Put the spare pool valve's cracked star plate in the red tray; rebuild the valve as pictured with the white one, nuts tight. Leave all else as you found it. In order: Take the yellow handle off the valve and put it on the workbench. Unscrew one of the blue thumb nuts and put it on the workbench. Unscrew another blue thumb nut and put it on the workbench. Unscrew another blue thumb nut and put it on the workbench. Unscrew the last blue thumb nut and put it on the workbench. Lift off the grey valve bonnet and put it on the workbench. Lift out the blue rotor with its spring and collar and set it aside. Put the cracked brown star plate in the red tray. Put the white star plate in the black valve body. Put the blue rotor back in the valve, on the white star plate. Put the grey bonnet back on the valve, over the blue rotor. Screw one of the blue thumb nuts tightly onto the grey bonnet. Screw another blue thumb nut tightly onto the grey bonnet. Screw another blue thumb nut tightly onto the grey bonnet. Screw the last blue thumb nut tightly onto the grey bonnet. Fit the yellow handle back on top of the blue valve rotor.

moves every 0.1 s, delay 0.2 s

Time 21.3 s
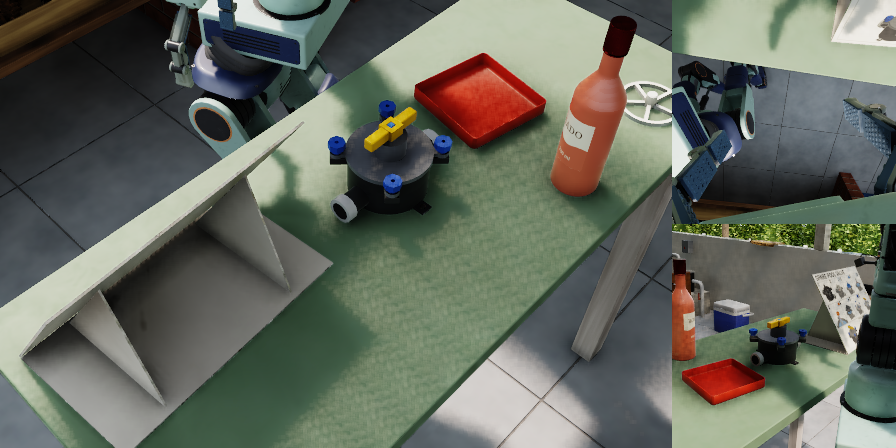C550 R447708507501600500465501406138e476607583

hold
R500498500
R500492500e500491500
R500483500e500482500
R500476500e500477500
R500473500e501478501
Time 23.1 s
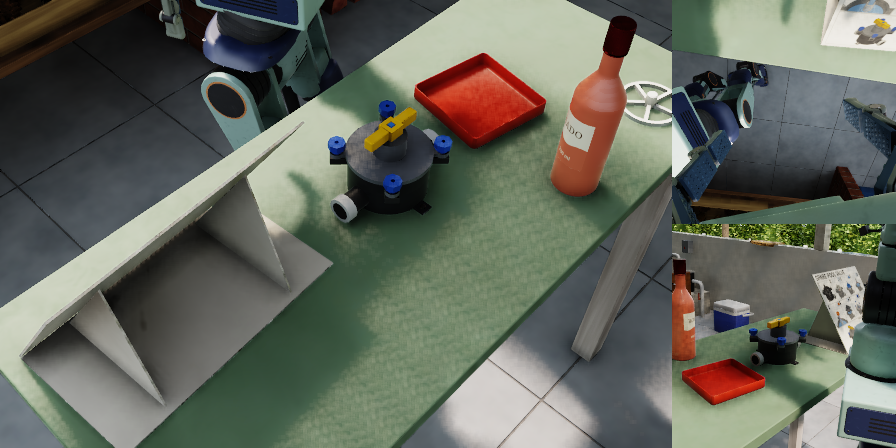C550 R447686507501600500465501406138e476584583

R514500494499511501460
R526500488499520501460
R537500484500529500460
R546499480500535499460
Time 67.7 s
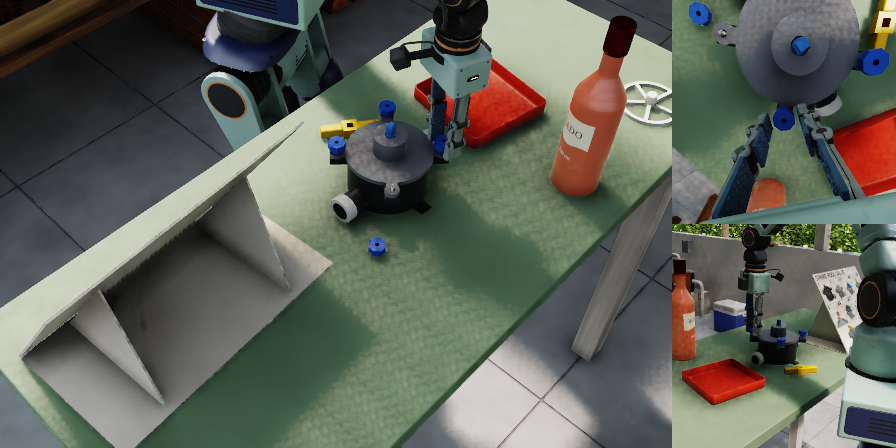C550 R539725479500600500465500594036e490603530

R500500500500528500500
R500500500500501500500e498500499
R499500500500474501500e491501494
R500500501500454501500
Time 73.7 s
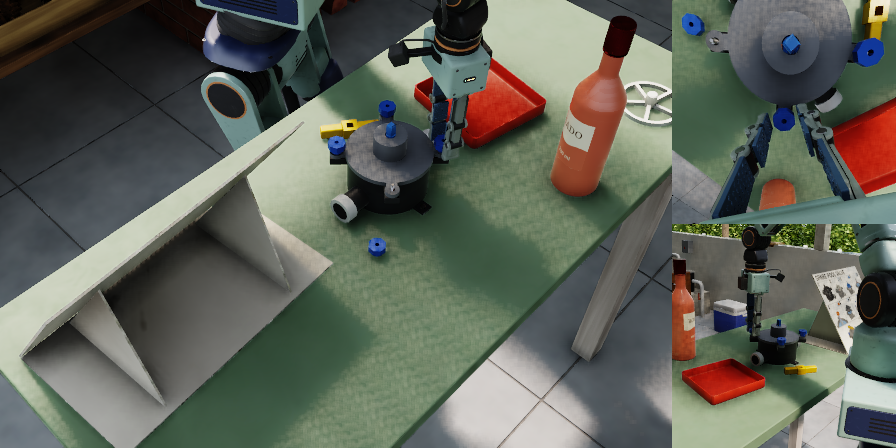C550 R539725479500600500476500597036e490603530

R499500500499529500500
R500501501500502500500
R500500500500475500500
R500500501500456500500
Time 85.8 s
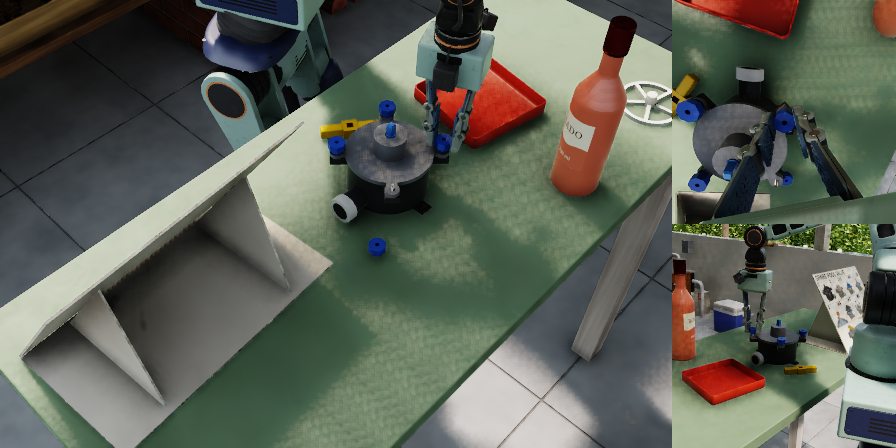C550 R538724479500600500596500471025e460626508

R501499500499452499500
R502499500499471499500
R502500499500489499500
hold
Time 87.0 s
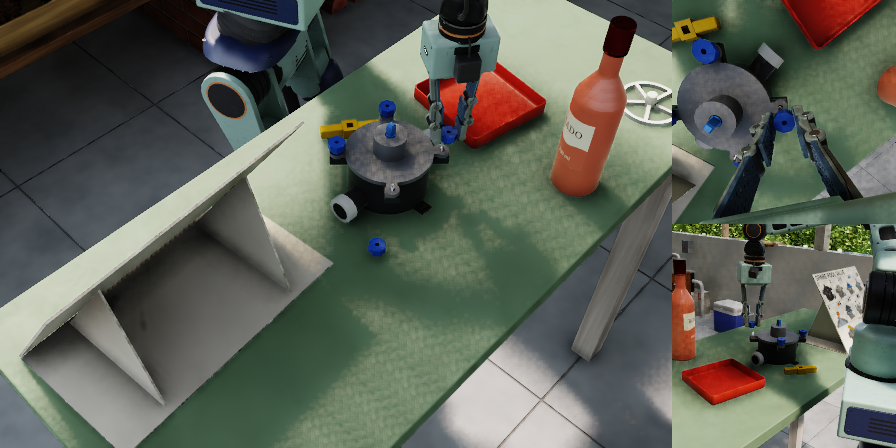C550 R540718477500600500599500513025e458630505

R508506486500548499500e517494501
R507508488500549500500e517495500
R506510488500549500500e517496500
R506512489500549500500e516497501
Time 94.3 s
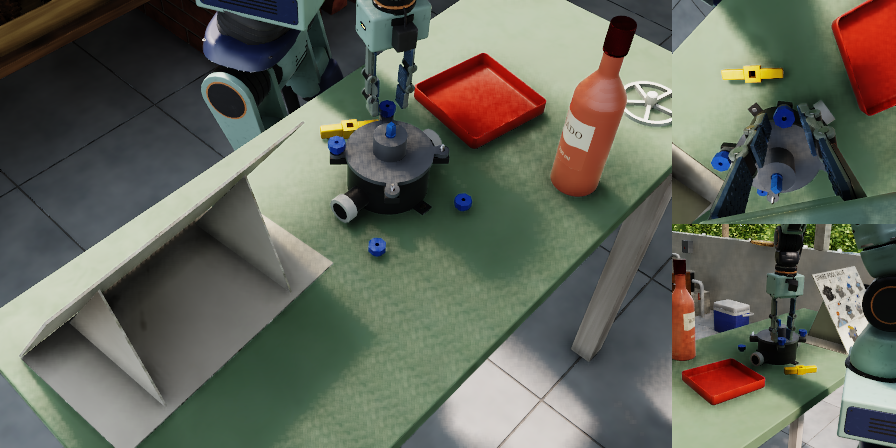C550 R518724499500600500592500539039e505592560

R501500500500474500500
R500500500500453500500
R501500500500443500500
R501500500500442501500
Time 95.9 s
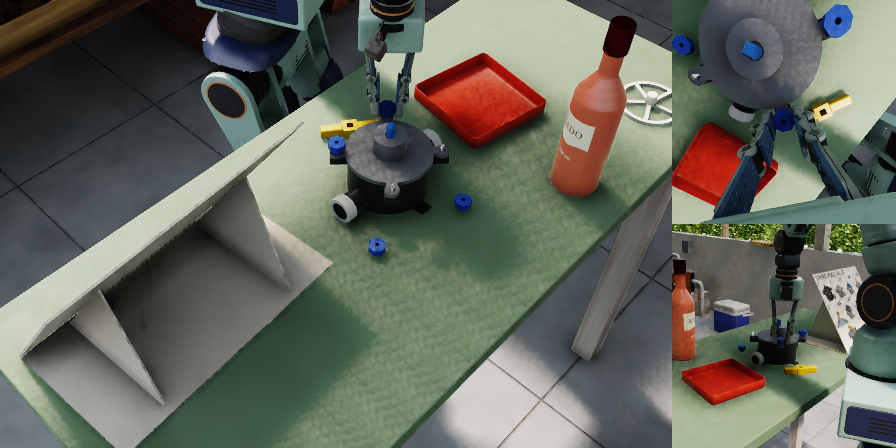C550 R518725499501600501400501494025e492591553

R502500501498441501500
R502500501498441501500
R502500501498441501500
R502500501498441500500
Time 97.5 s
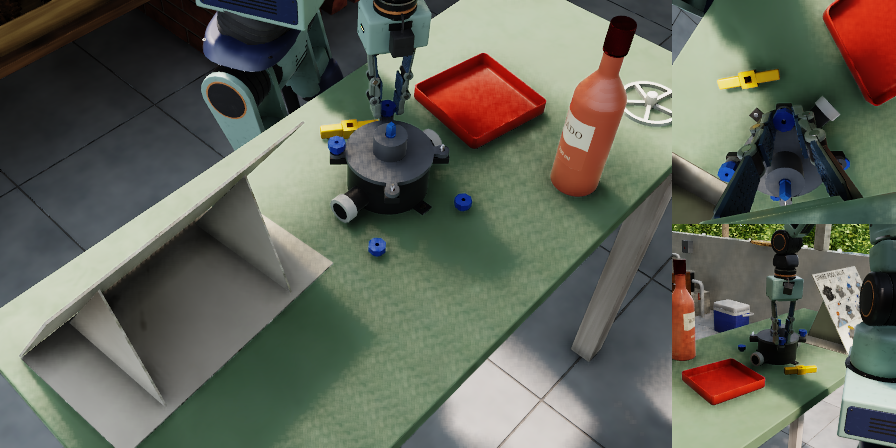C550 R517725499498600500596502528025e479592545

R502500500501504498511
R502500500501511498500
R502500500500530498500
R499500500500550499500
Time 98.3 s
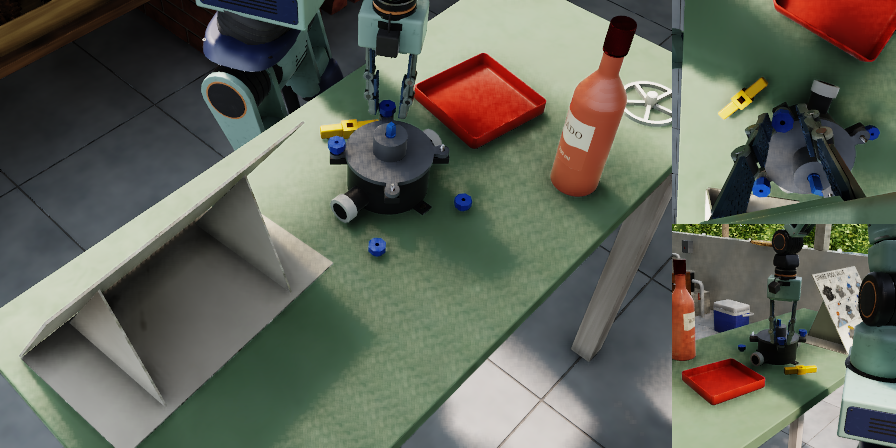C550 R518725499500600500594500467036e481591547

R500500500500560500500
R500500500500560500500
R500500500500560500500
R499500500500559500500
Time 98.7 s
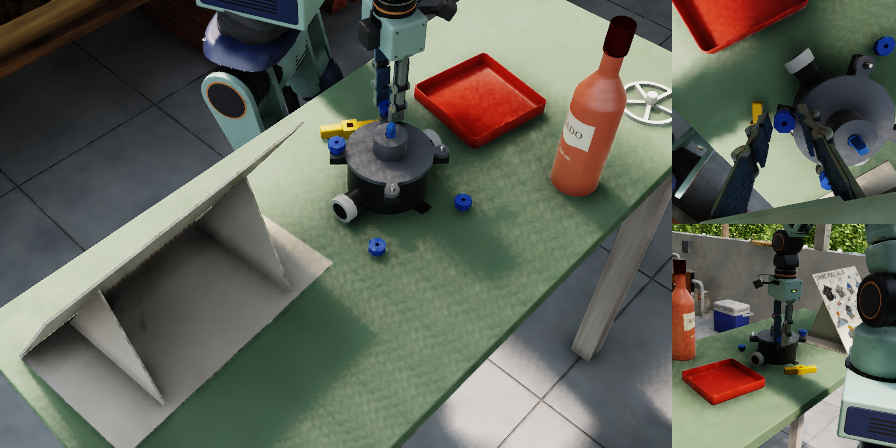C550 R518725499500600500534500406036e486591550

R500500500500559499500
R500500500500560499500
R500500500500558500500
R500500500500560500500
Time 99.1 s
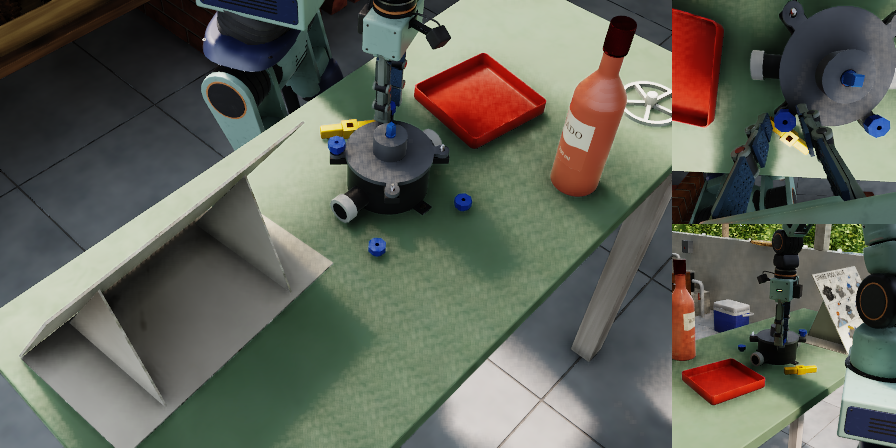C550 R518725499500600500448500415036e489591552

R500500500500560500500e505500502
R499500500500559500500
R499500500500559499500
R500500500500560499500
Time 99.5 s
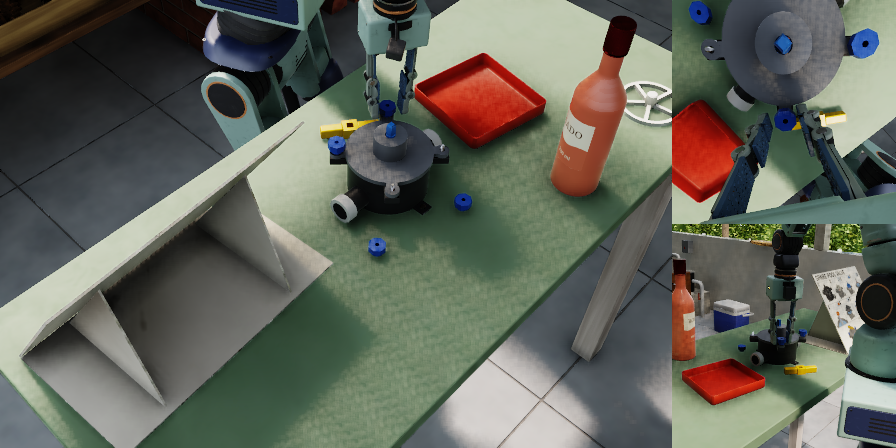C550 R518725499500600500401500486036e493591553

R500500500500559500500
R500500500500559500500
R500500500499559500500
R500500500499560500500
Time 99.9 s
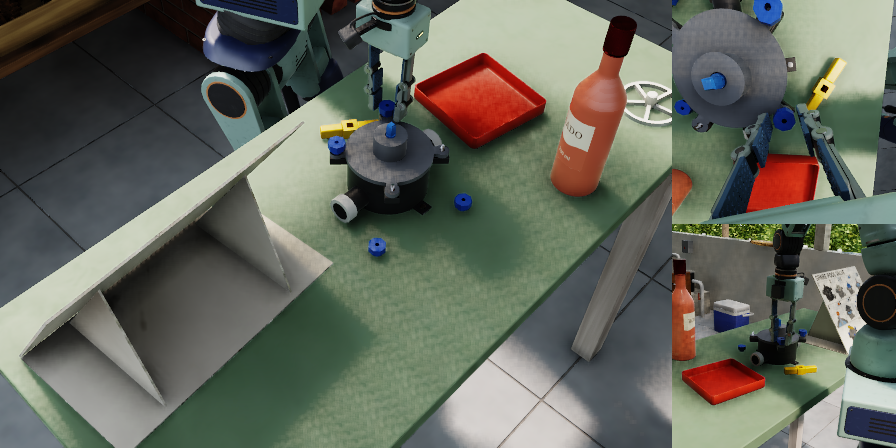C550 R518725499500600500427500568036e496591555

R500500500500560500500
R500500500500559499500
R500500500500560499500e507502504
R500500500500560500500
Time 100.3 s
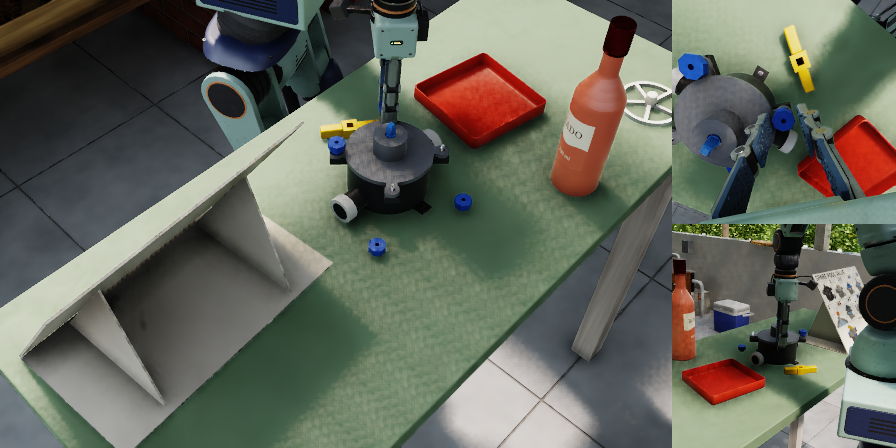C550 R518725499500600500506500600036e500591557

R499500500499560500500
R500500500499556500484e517503508
R500500500500531500500
R500500500500502500500
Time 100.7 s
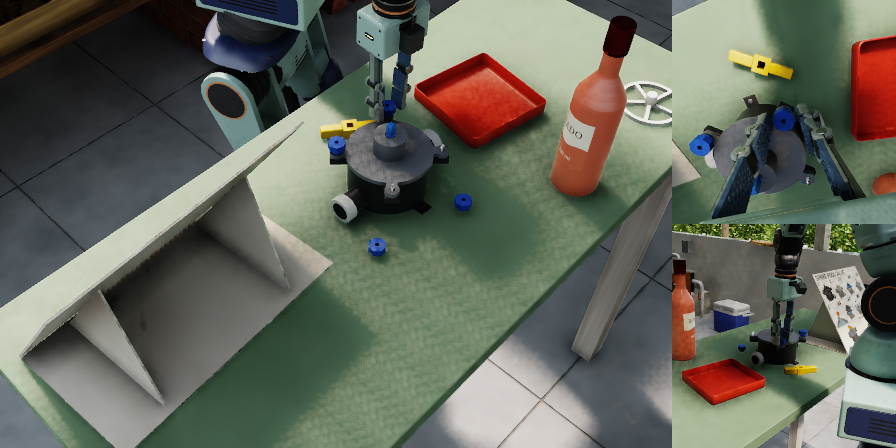C550 R518725499500600500582500558036e504592559

R500501500500474500500
R500501500500454500500
R500501500500446501500
R501501500501444501492
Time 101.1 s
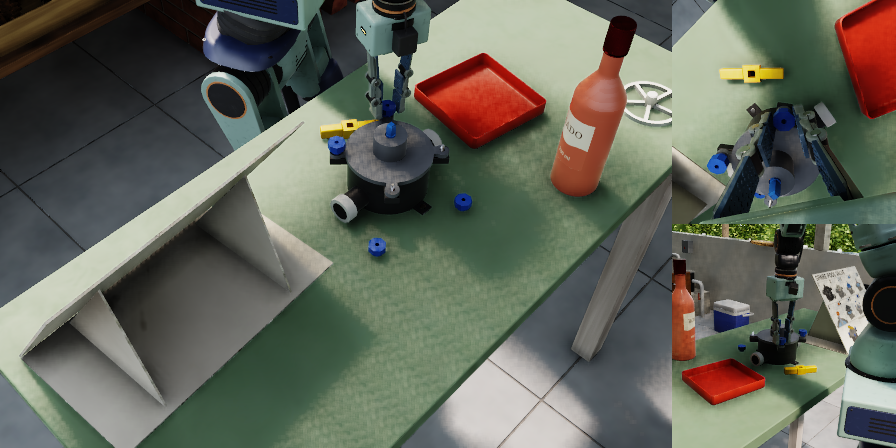C550 R518725499500600500588500548027e506592560

R501501500501444501500
R501501500500445501500
R501501500500445501500
R501501500500445501500
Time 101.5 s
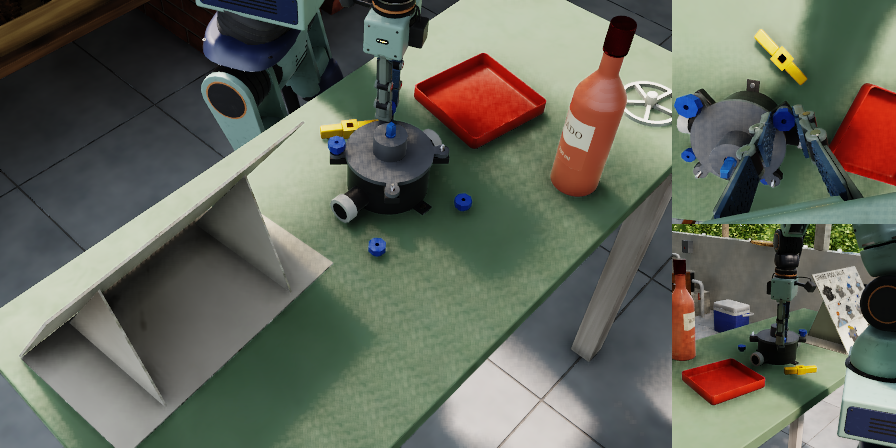C550 R518725499500600500525500597026e501591558

R501501500501444501500
R501501500501445501500
R501501500500445501500
R501501500500444501500
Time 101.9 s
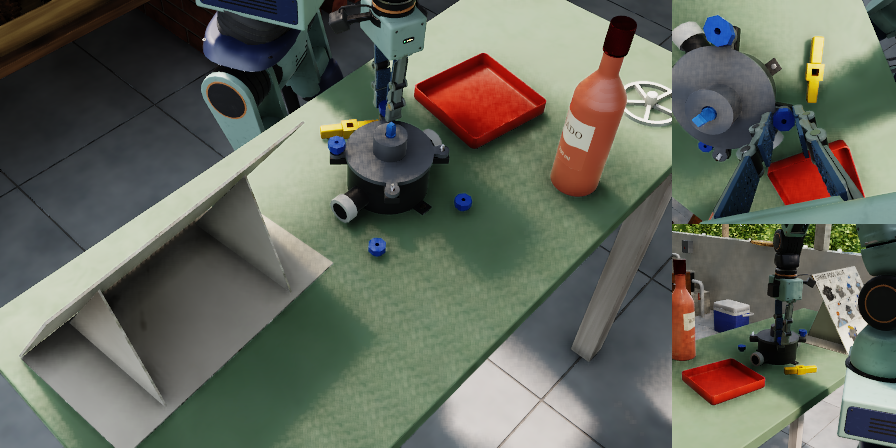C550 R518725499500600500446500584026e497591556

R501501500500445501500
R501501500500445501500
R501501500500444502500
R502501500500445502500
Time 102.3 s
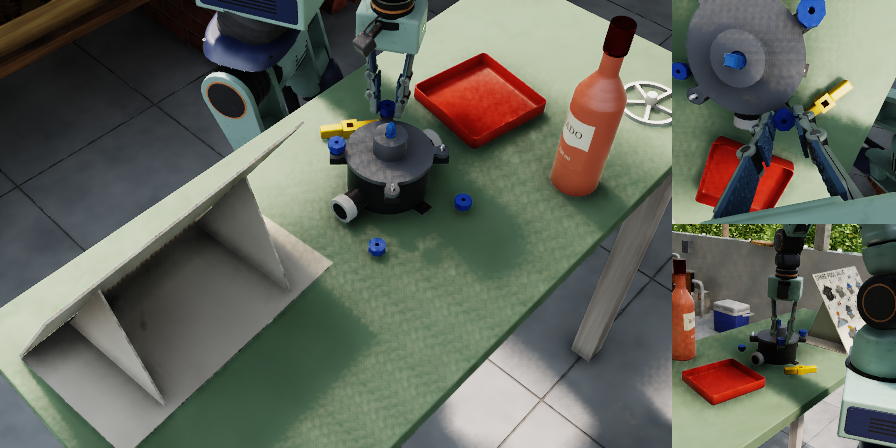C550 R518725499501600500402501518026e494590554

R502501500500444501500
R502501500499445501500
R502501500499444501500
R502501501499444501500
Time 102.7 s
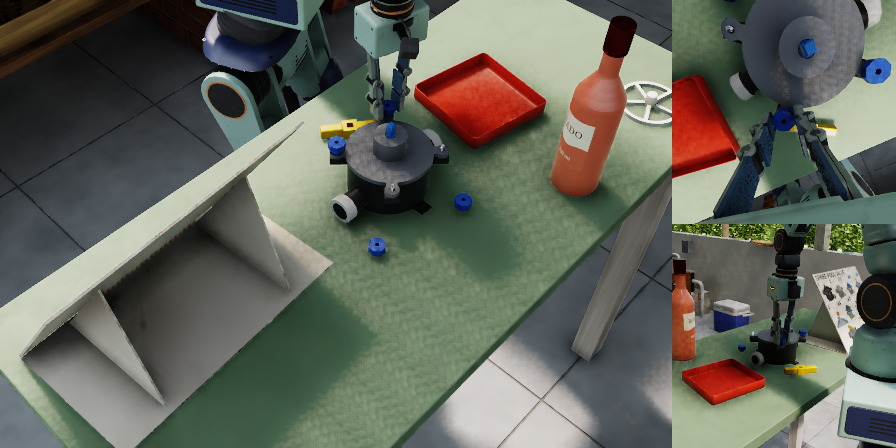C550 R518724499501600501420501440026e491591552

R502501501499446501500
R502501501499446501500
R502501501498444500500
R502501501499444500500
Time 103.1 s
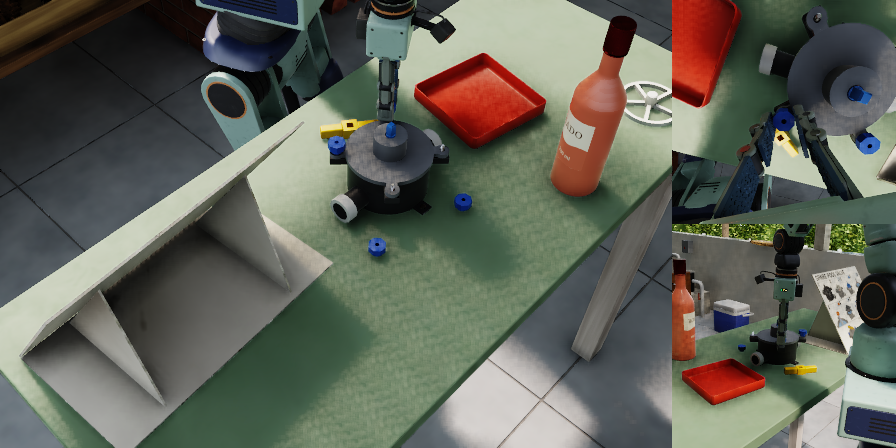C550 R518724499501600501490501401026e488591551

R502501501499445500500
R502501501499445500500
R502501501499444500500
R502501501499448499500
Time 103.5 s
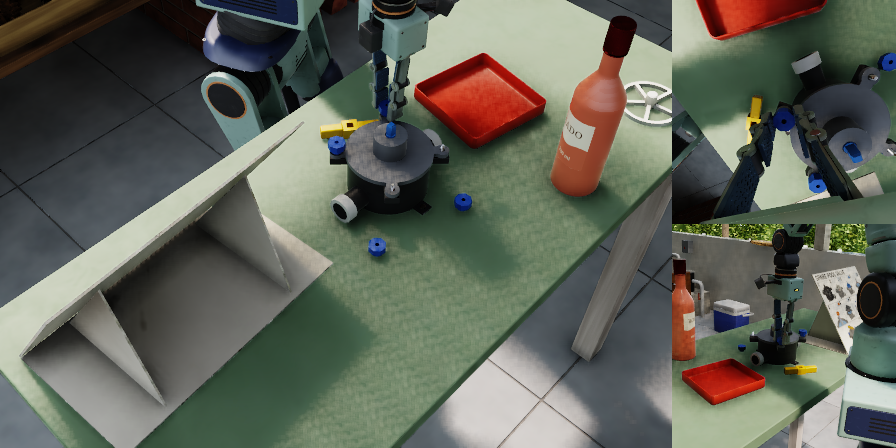C550 R518724499500600501566501425026e485591549

R502501501499468499500
R502501501500488499500
hold
hold
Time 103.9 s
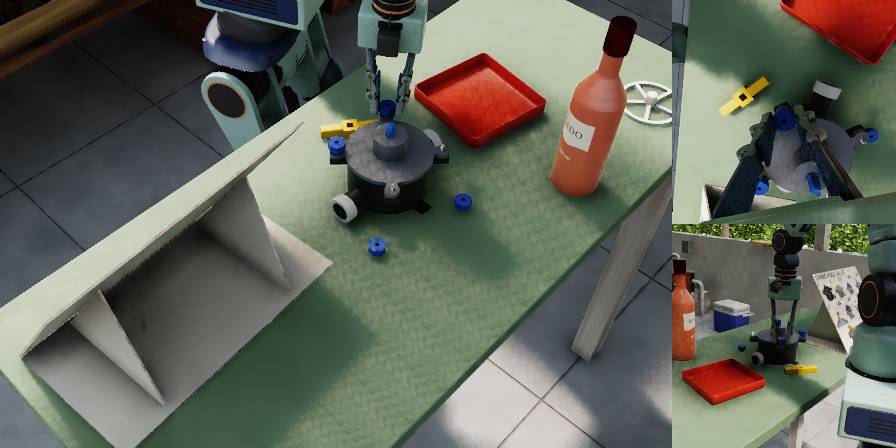C550 R517724499500600500599501484026e482591548

R502500501500504499510
R502500501500511499500
R502500501500529499500
R502500501500547499500
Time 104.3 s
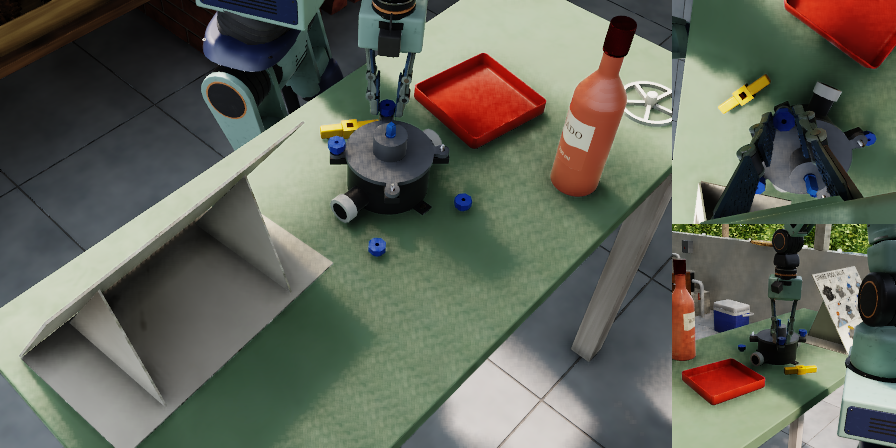C550 R517724499500600500599500484026e482591548

R501499500500555499500
R499500499500556500500
R499501500500556500500
R500500500500555500500
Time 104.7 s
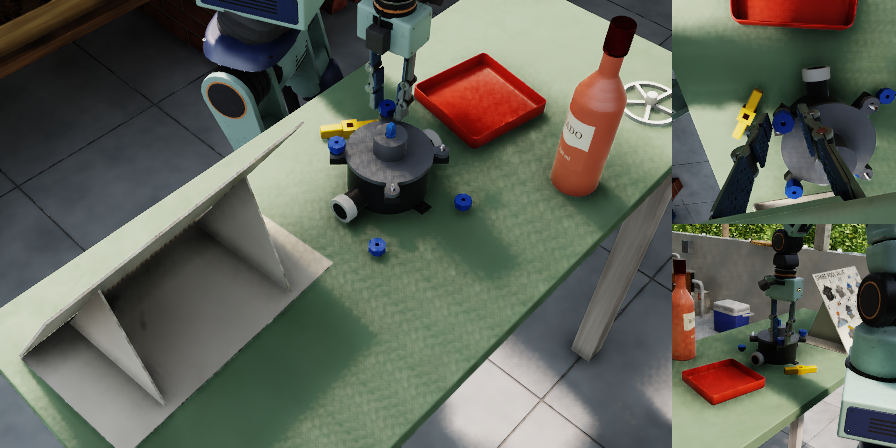C550 R518724499500600500573500432036e485591549

R500500500500556500500
R500500500500556499500
R500500500500556499500
R500500500500555500500e504500502
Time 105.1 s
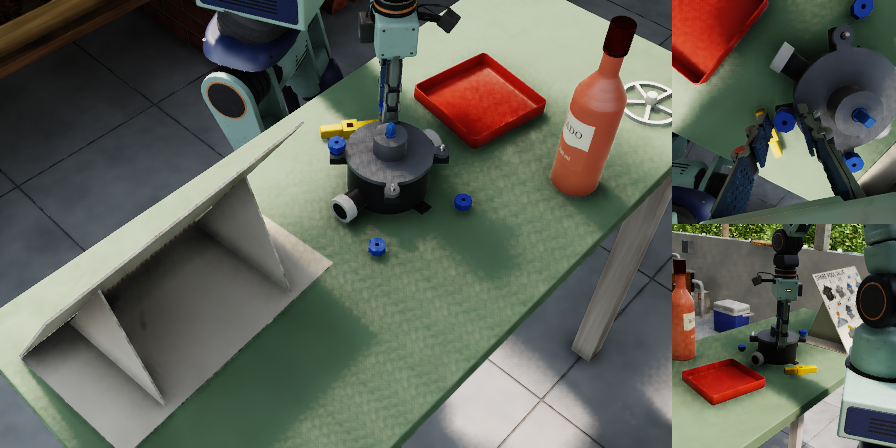C550 R518724499500600500498500400036e489591551

R500500500500556500500
R500500500500556500500
R500500500500556500500
R500500500500556500500
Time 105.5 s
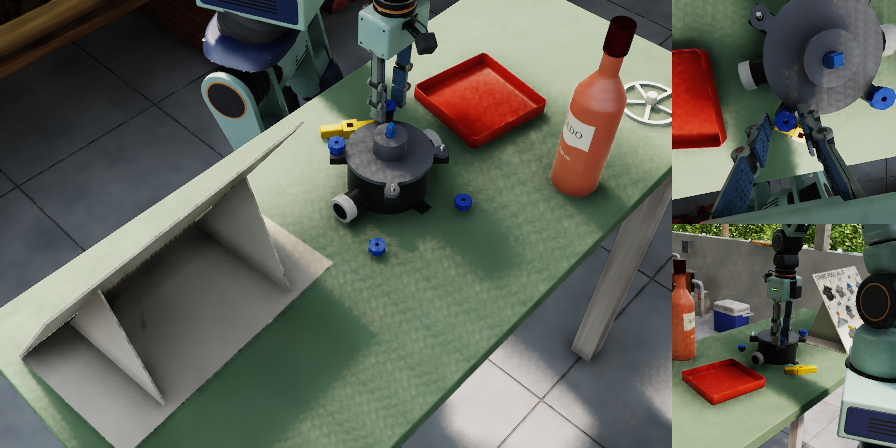C550 R518725499500600500425500434036e491591552

R500500500500556499500
R499500500500555499500
R499500500500556500500
R500500500500556500500
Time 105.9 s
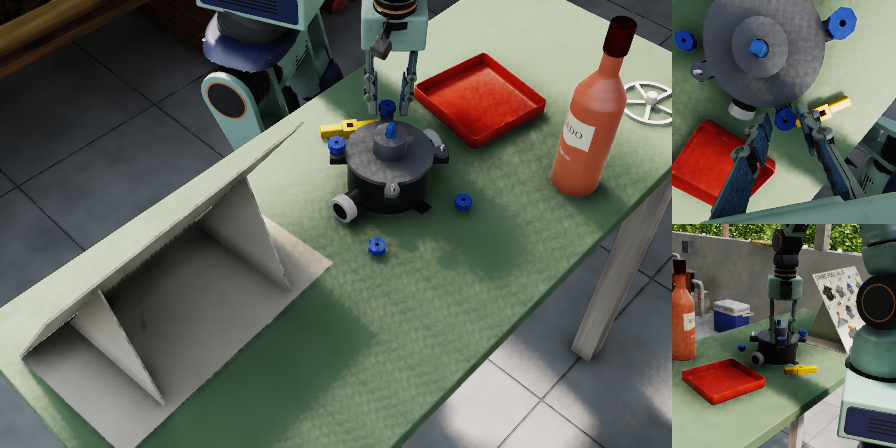C550 R518724499500600500401500512036e494591554

R500500500499557500500
R500501500499556500500
R500500500500555500500
R500500500500556499500
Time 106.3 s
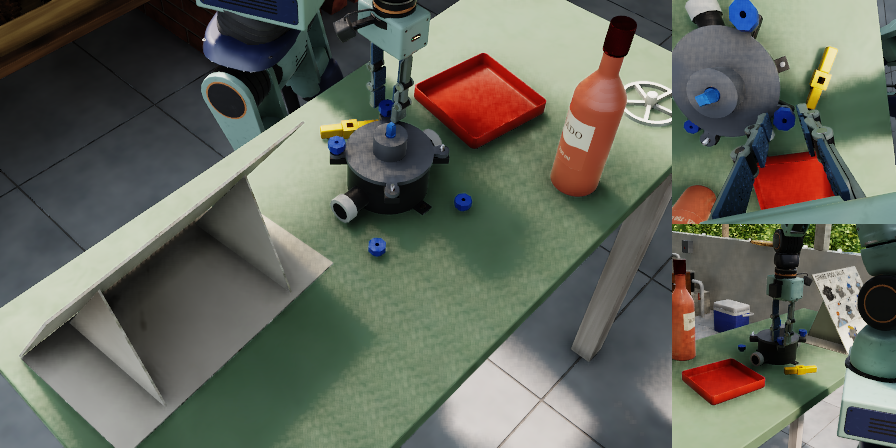C550 R518724499500600500443500582036e498591556

R500500500499555499500e506501503
R500500500500556500500
R500500500500556500500
R500500500499552500483
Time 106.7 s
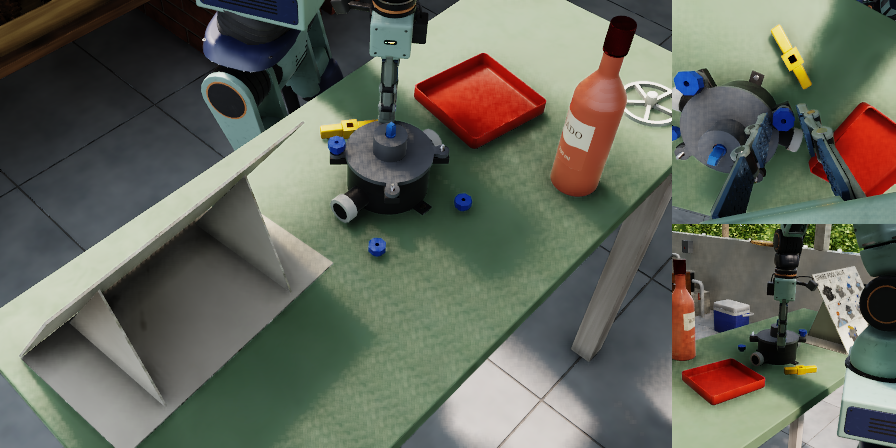C550 R518725499500600500522500598036e501591558

R500500500499530500500
R500500500500501500500
R499500499501474500500
R500500500501454500500
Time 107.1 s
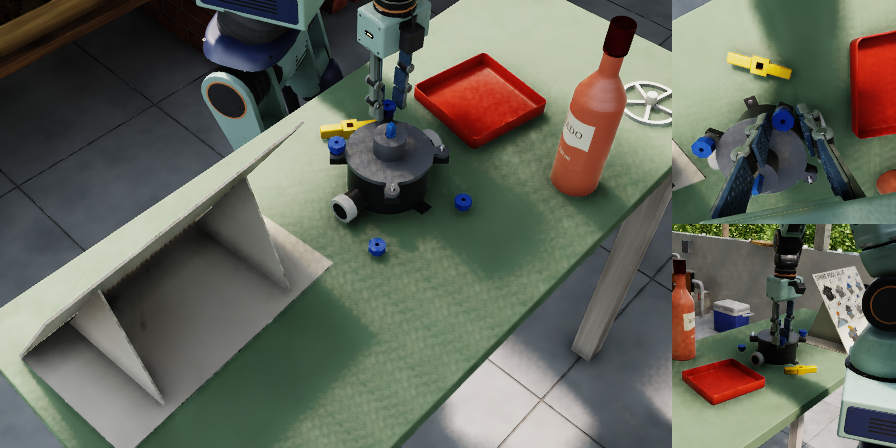C550 R518725500500600500578500563036e505592560

R500500500500445500500
R500500500500445500500
R500500500500444500500
R500500500500444500500
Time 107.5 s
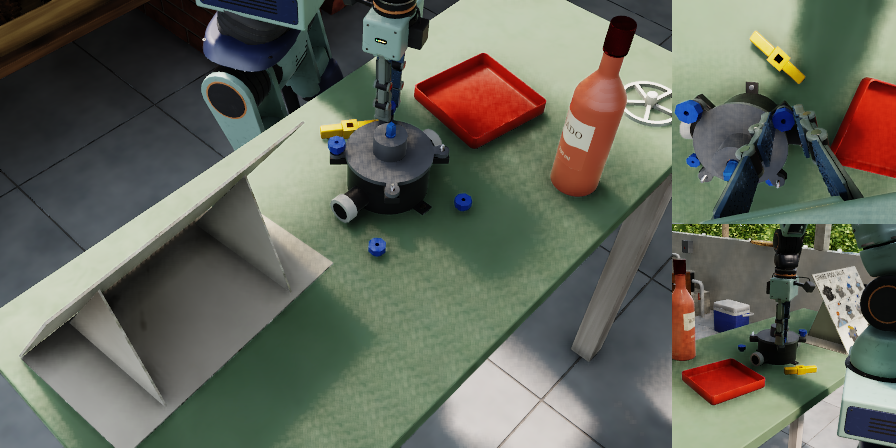C550 R518725499500600500532500595026e502592558

R500500500500444501493
R500500500500444501504
R501500500500444501500
R501500500500443501500
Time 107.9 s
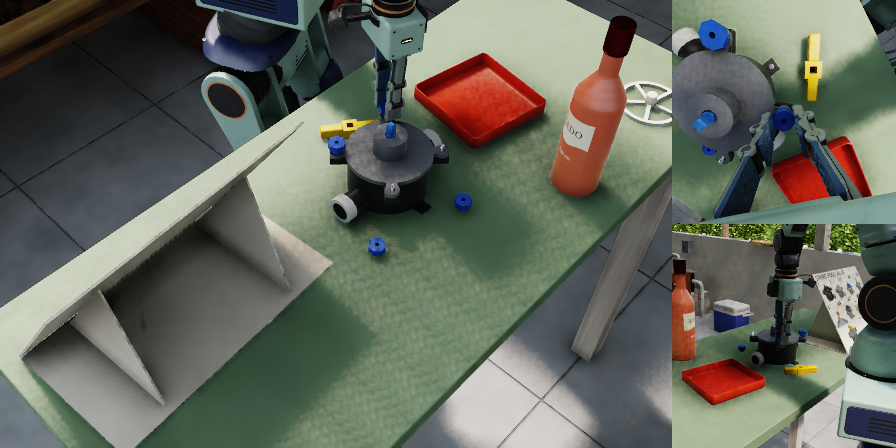C550 R518725499501600500451500587025e498591556

R501500500500443501500
R501500500500445502500
R501500500500444502500
R501500500499444502500
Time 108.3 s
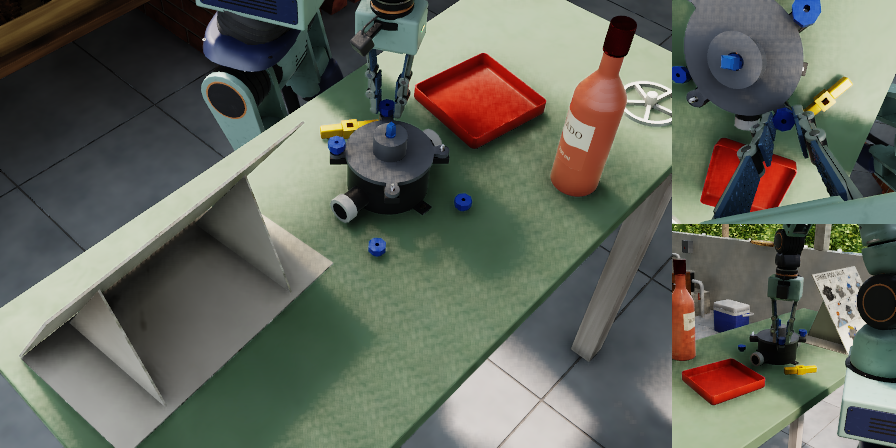C550 R518724499501600500402501522025e494590554

R502500500499444501500
R502500500499444501500
R502500500498444501500
R502500500498443501500
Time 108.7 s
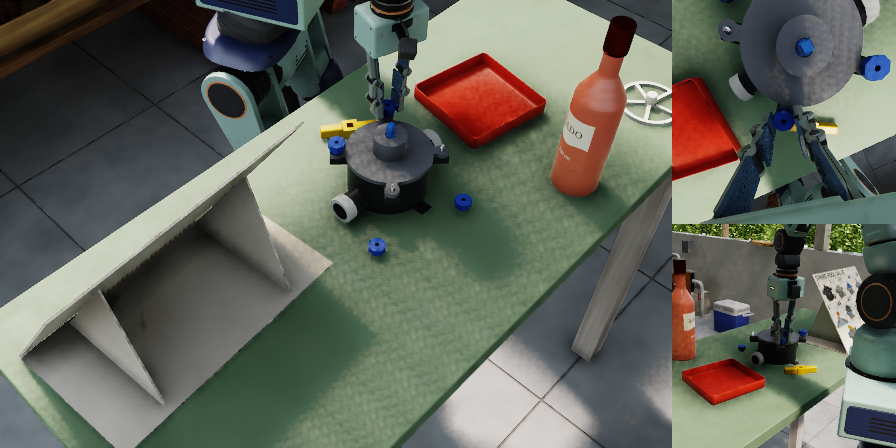C550 R518724499501600501418502442025e491591552

R502500500498444501500
R502500500498444500500
R502500501498443500500
R502500501498444500500
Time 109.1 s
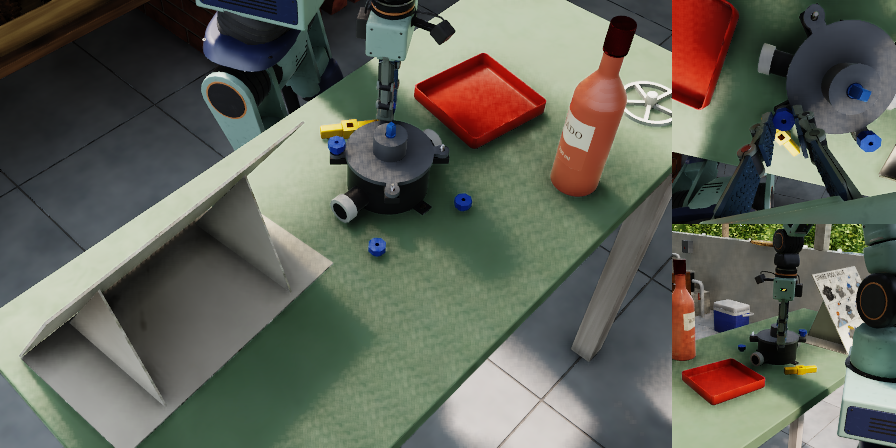C550 R517724499500600502487502401025e488591551

R502500501499445499500
R502500501499444499500
R502500501499444499500
R502500501499447499500
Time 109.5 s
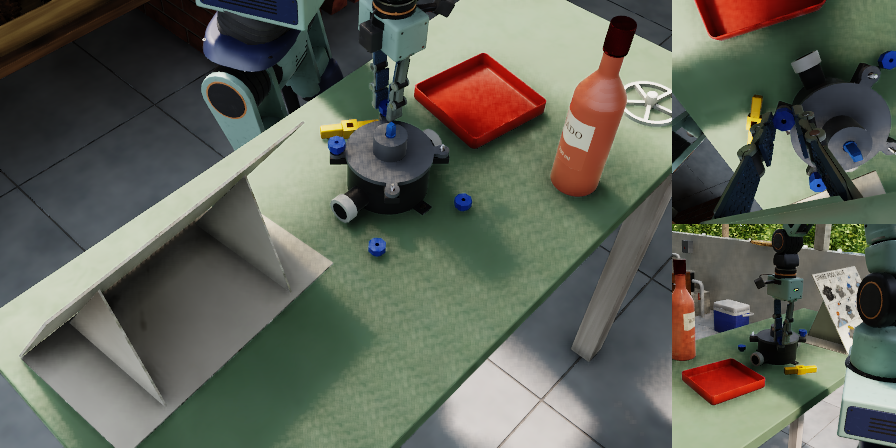C550 R517724499499600501565501424025e486591549

R502500501499467499500
hold
R502500501500498499500
hold
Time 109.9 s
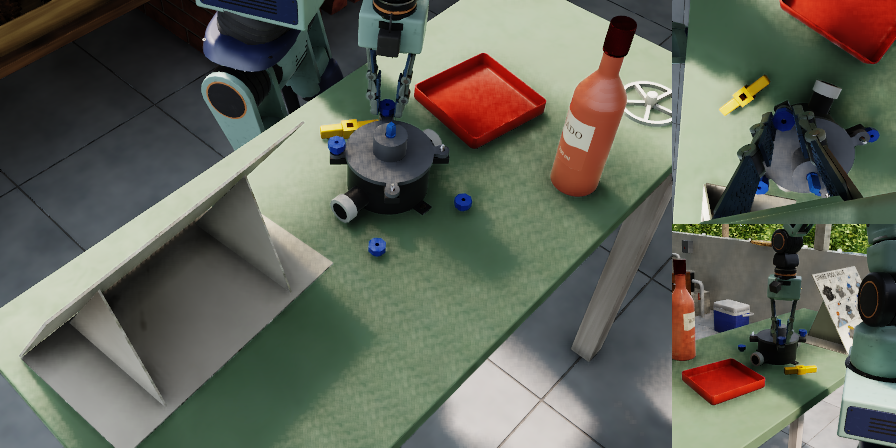C550 R517724499499600500599501484025e483591548

hold
R500500500500500500500
hold
hold
hold
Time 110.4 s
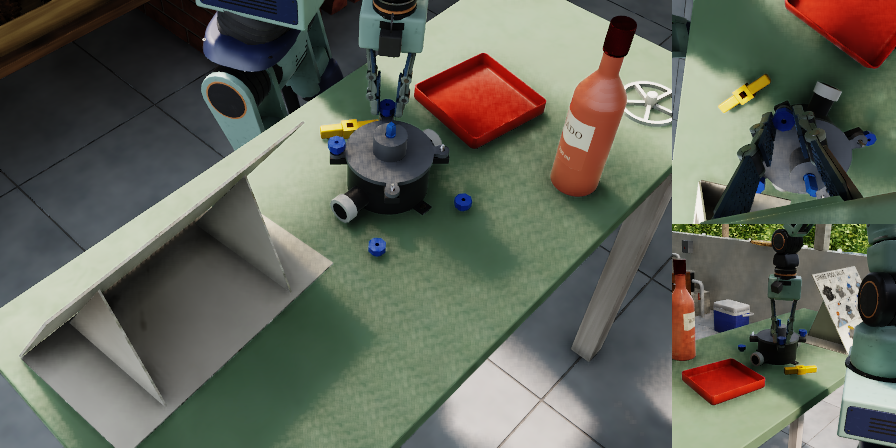C550 R517724499499600500599501486025e483591548

R501500501500504499511
R502499501500511499500
R502499501500529499500
R502499501500546499500
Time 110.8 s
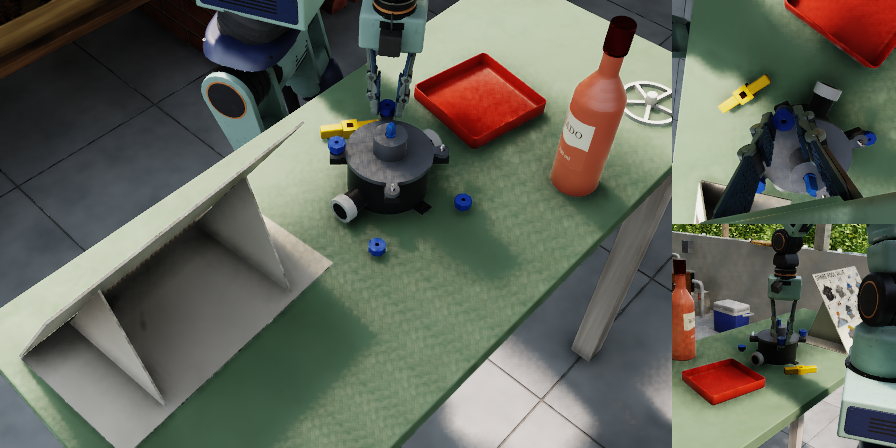C550 R517724499499600500599501484026e483591548

R500501500500555499500
R499501500500556500500
R500500500500555500500
R500500500500556500500
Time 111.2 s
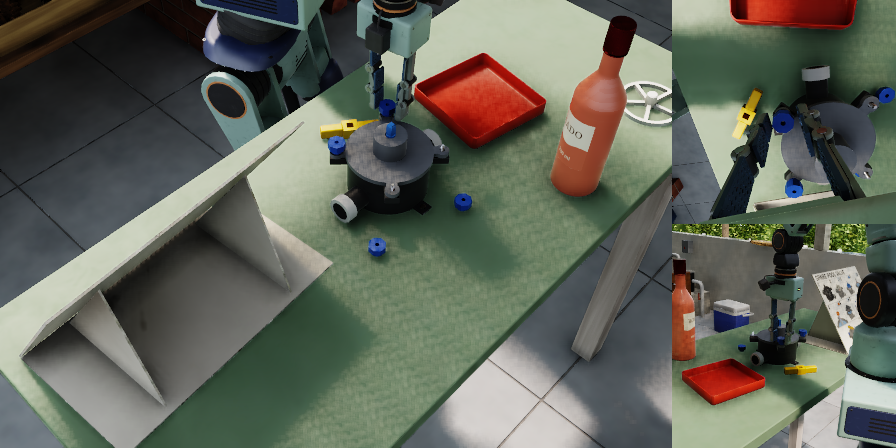C550 R518724499500600500573500431036e485591550

R500500500500556500500
R500500500500555500500
R500500500500555499500
R500500500500556499500
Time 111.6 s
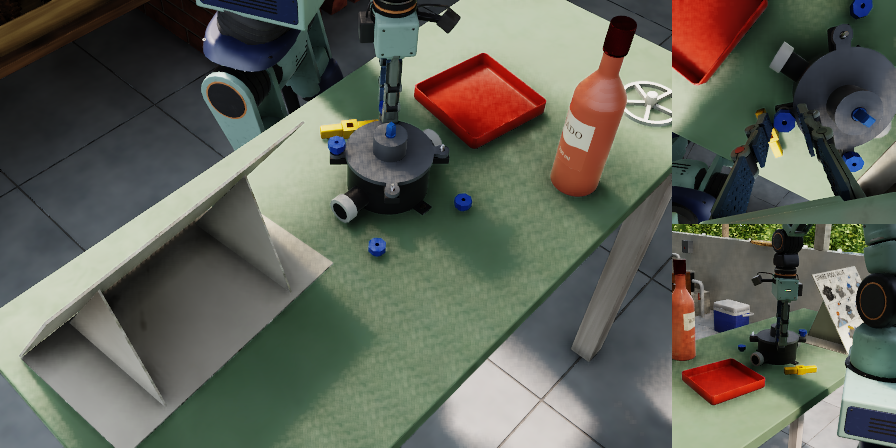C550 R518724499500600500498500400036e489590551

R499500500500556500500
R500500500500555500500
R500500500500556500500
R500500500500556500500
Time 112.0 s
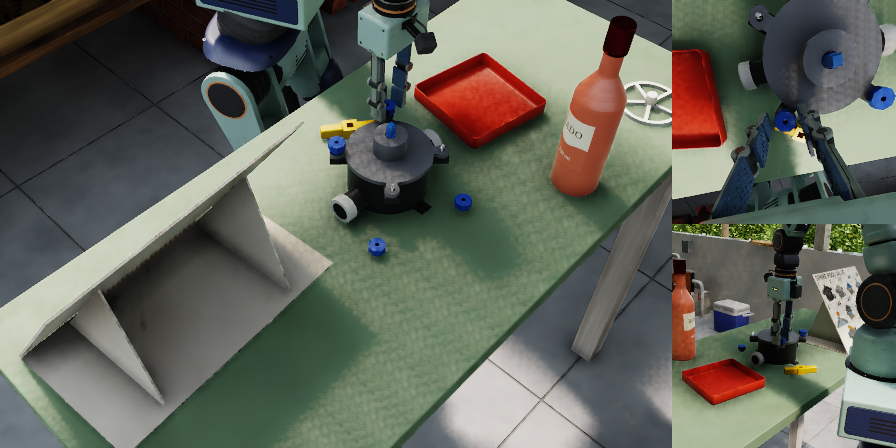C550 R518724499500600500425500434036e492590553

R500500500500557500500
R500500500500556499500e504500503
R500500500499555499500
R499500500500555500500
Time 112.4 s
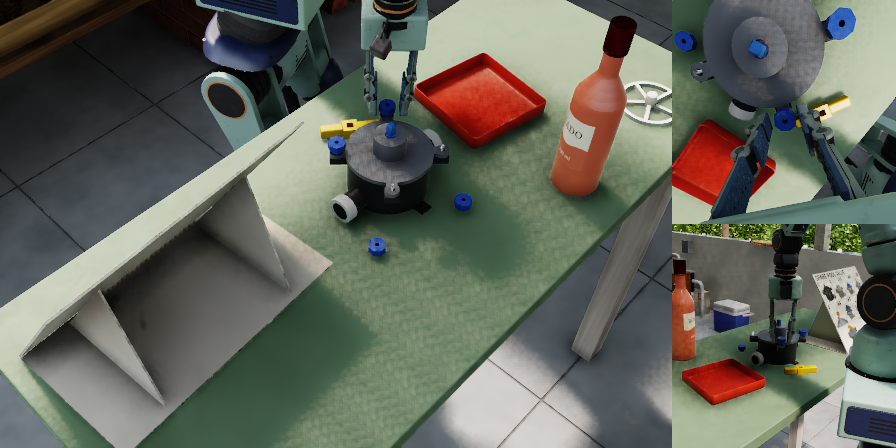C550 R518724499500600500401500512036e496591555

R500500500500556500500
R500500500500556500500
R500500500499556500500
R500500500499556500500
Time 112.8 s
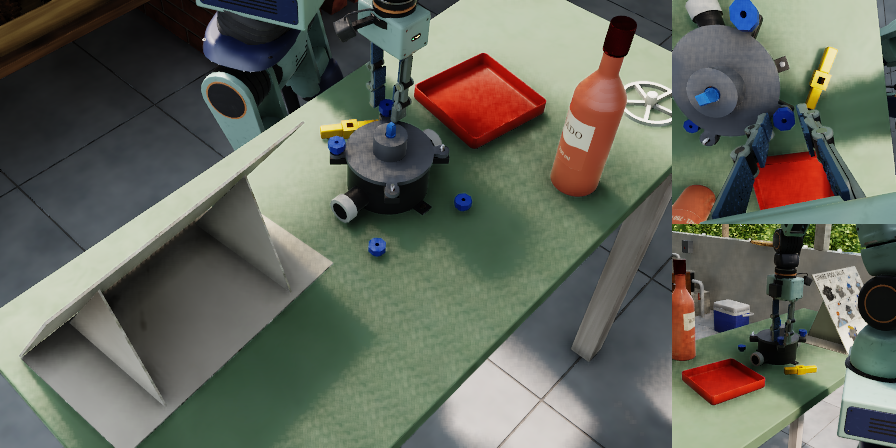C550 R518724499500600500442500582036e498591556

R500500500500556499500
R499500500500556499500
R499500500500555500500e509502504
R500500500500551500483
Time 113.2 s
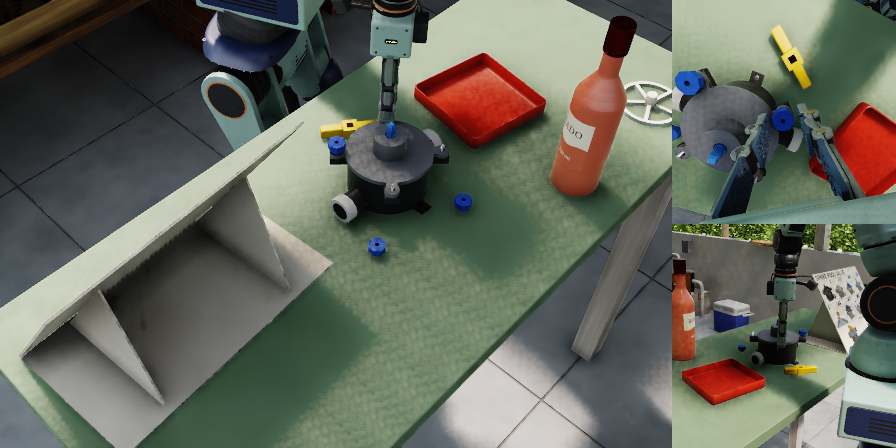C550 R518724499500600500522500597036e503592558

R500500500499529500500
R500500500500503500500
R500500500500475500500
R500500500500455501500
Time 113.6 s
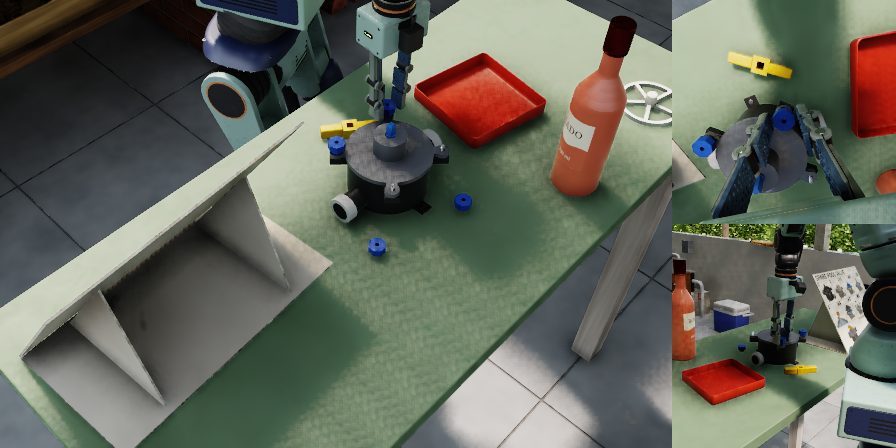C550 R518724499500600500578500563029e506592560

R500500500500447501500
R500500500500445500492
R500500500500446500500
R501500500501446501500
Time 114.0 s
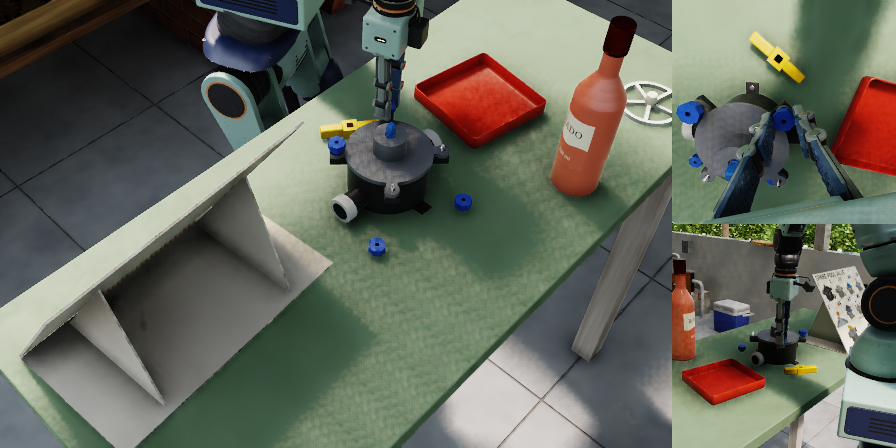C550 R518724499500600500533500594026e503592559

R501500500500445501500
R501500500500445501500
R501500500501446501500
R501500500500446501500
